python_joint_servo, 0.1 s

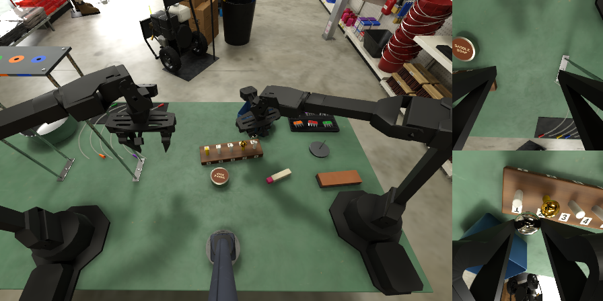R joints 51 14 92 -7 64 33, 360 -131 878, 19 6 -98, -35 94 -1, 27. L joints 60 -2 90 1 95 59, 227 177 997, -5 4 -100, 1 100 4, 66. Camera -88 -4 1418, 57 -3 -82, -6 -100 0
right.servo_j([0.896, 0.252, 1.608, -0.123, 1.124, 0.576])
right.gripper.move(0.027)
left.servo_j([1.041, -0.035, 1.572, 0.021, 1.662, 1.031])
left.gripper.move(0.066)

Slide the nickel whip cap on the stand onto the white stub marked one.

right.servo_j([0.880, 0.245, 1.673, -0.126, 1.069, 0.576])
right.gripper.move(0.017)
